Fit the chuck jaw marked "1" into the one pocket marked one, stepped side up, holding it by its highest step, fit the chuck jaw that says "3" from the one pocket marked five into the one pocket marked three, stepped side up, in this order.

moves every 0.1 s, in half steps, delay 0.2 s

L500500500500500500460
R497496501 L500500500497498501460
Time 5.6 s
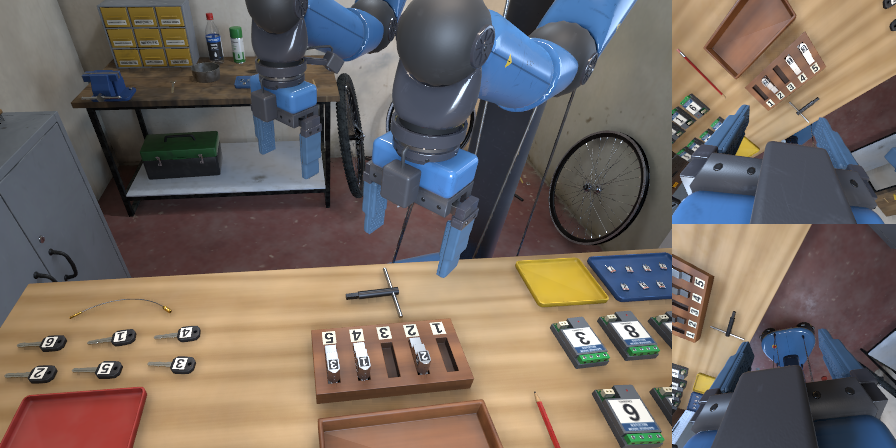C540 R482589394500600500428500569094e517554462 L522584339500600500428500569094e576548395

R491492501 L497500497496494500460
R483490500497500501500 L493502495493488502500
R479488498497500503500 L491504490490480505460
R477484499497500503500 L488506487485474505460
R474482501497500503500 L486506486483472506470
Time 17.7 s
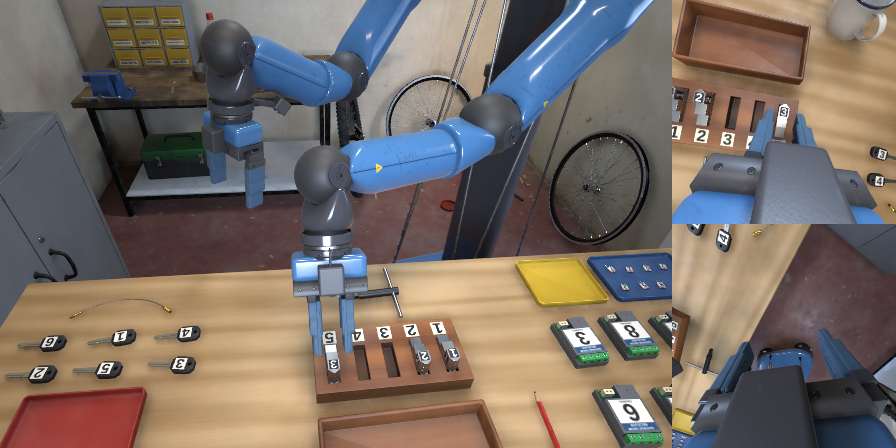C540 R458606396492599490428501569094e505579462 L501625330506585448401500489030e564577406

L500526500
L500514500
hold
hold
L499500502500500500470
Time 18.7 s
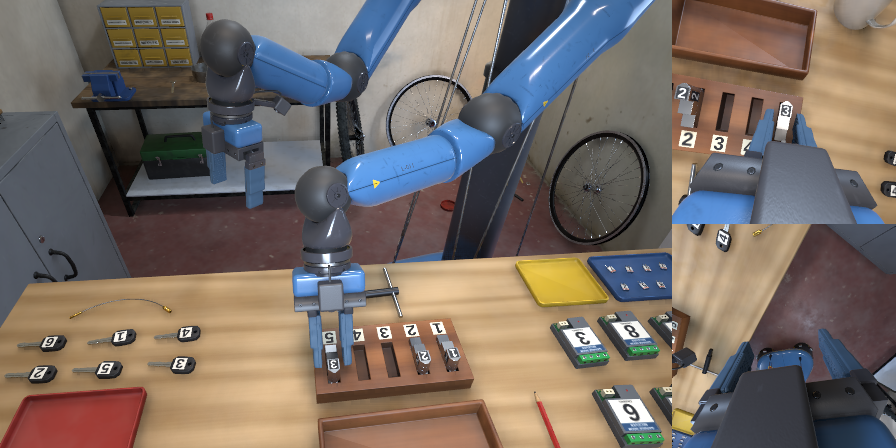C540 R458606396492599490428501569094e505579462 L500631330506585447401500489024e563577406

hold
hold
L502488501
L502474501
L503462499
L508456501
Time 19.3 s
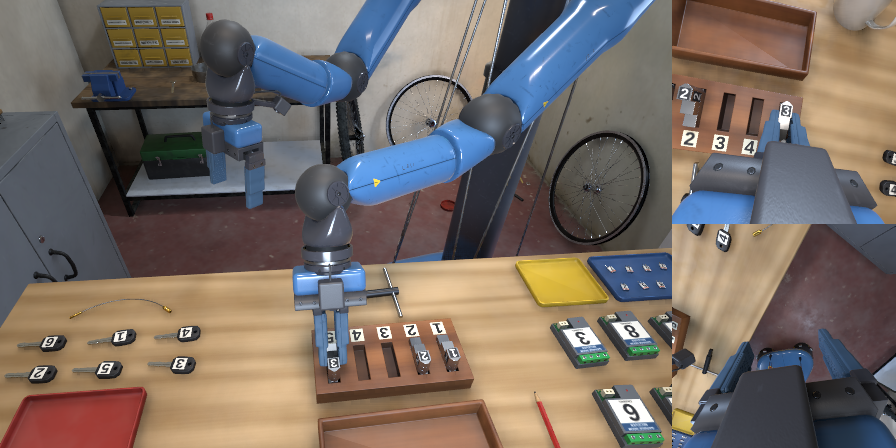C540 R458606396492599490428501569094e505579462 L501628330506585448401500489016e564577406

L525464503
L543480506
L562490507
L572496509
L566500506
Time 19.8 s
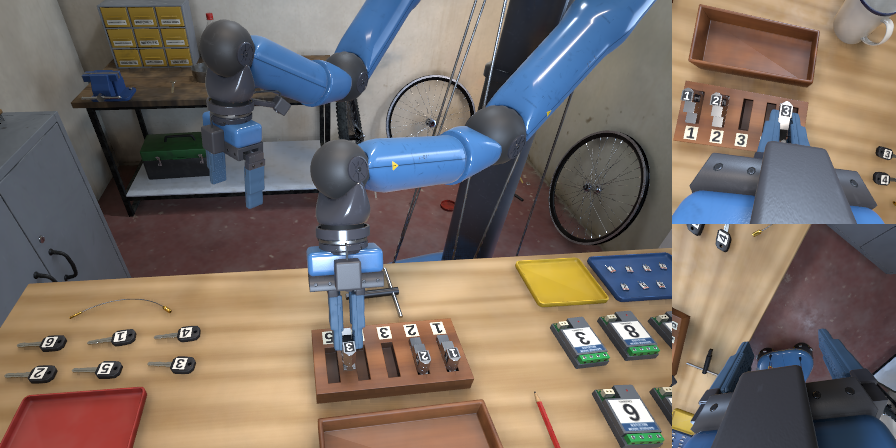C540 R458606396493599490428501569094e505579462 L509621331505585448401500489016e570586408

L554504506
L533510504
L516516502
L506512502
L502508501
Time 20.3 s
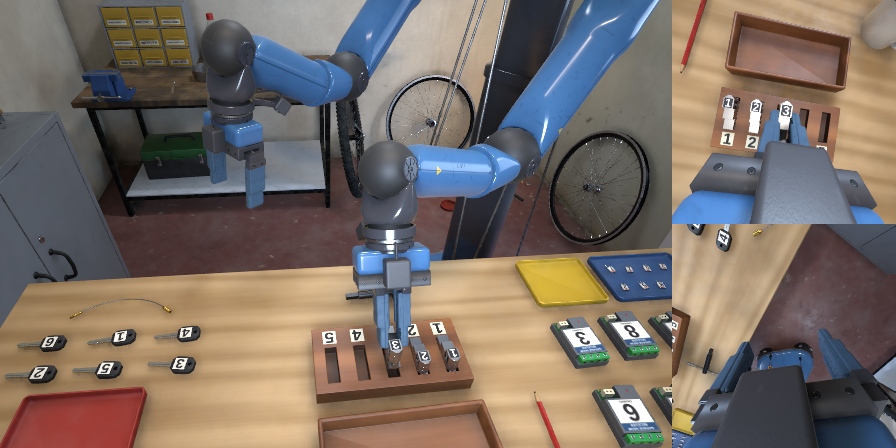C540 R458606396492599490428501569094e505579462 L521623333506585448401500489016e579595411

hold
hold
L499498502
hold
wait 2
L502504501
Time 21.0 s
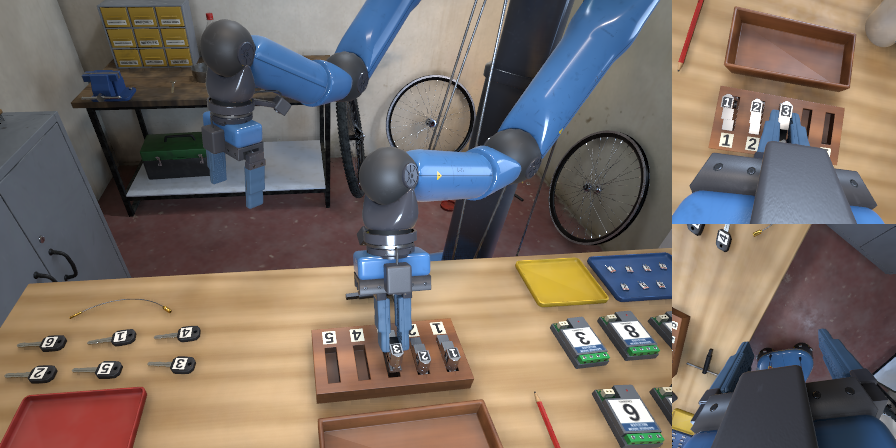C540 R458606396492599490428501569094e505579462 L521625333506585448401500489016e579595411

L502512501
L502516501
L500516500
L500516500
L500516500
L500514500
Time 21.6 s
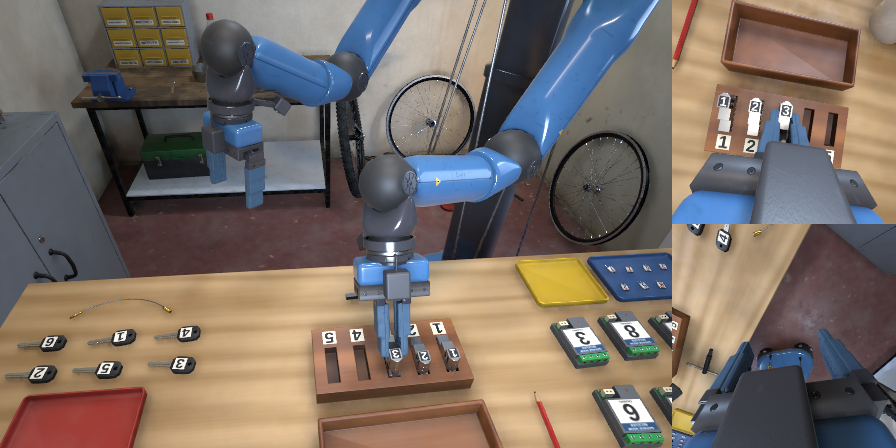C540 R458606397492599490428501569094e505579462 L521628333506585447401500489016e580596412

L500506500
hold
hold
L500502500500502500516
hold
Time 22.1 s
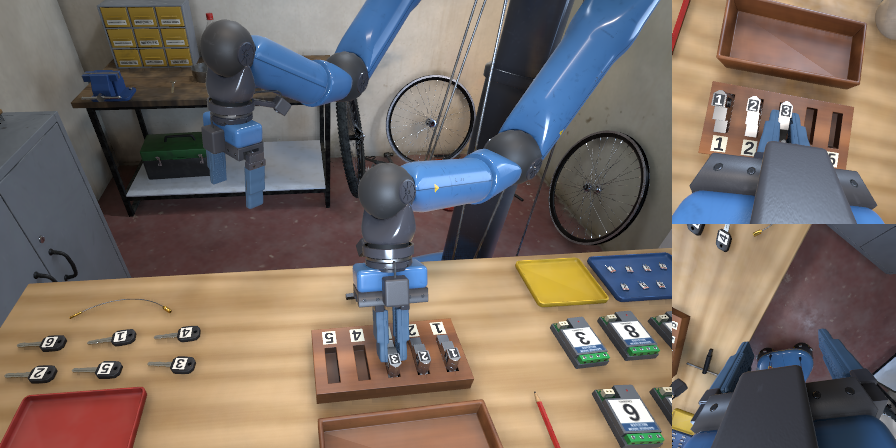C540 R458606396492599490428501569094e505579462 L521631333506585447401500489016e580596412

hold
hold
hold
hold
L502492501
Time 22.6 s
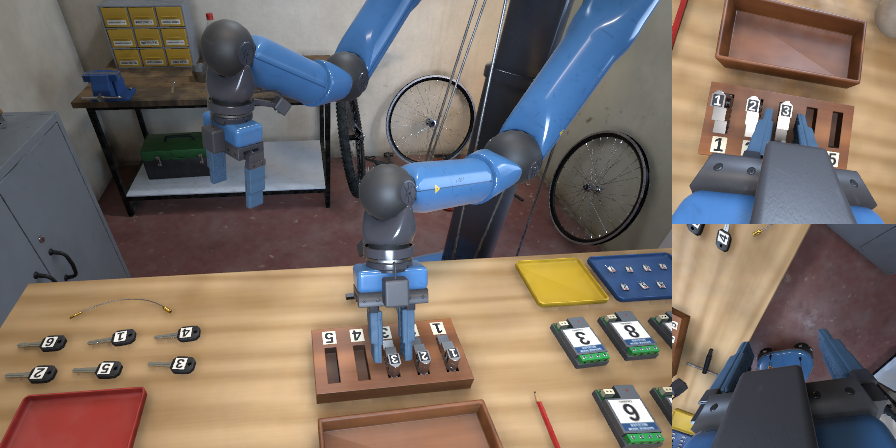C540 R458606396492599490428501569094e505579462 L521631332505585448401500490032e580596412

L502480501
L502464501
L499446502
L498436506
L498434510
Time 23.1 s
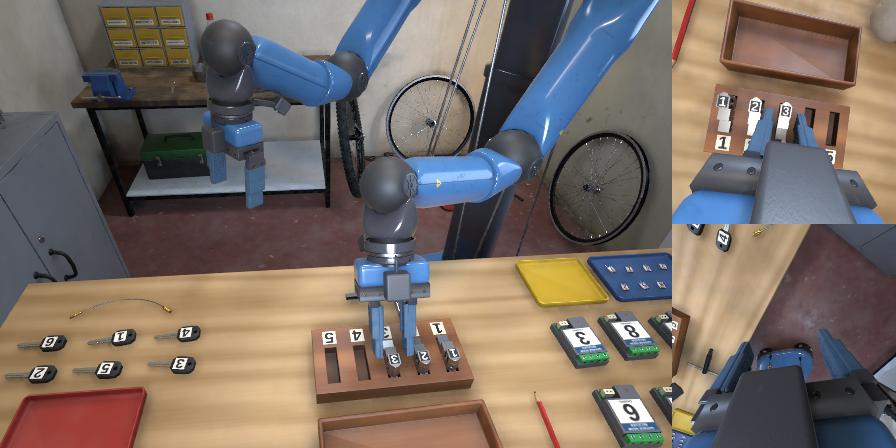C540 R458606396492599490428501569094e505579462 L522626333505585448401500490032e579595411

L500438517
L497438525
L497446525
L500460517
L500478511
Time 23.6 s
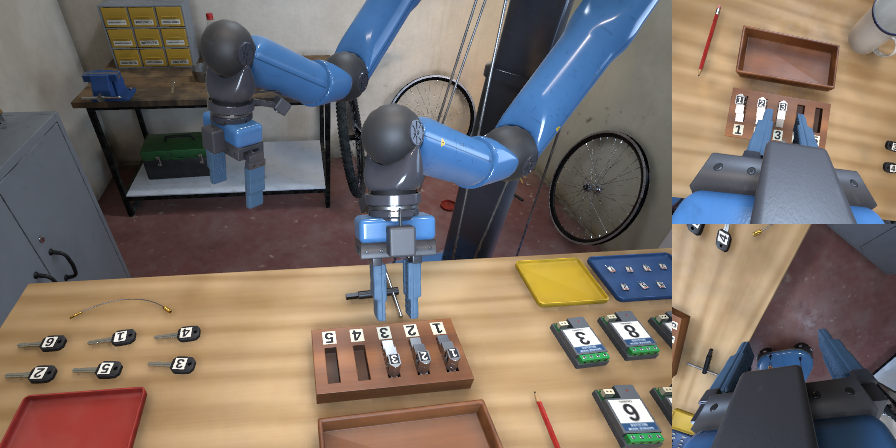C540 R458606396492599490428501569094e505579462 L521610336505585447401500490032e576593411

L499490504
L500498500
hold
hold
hold
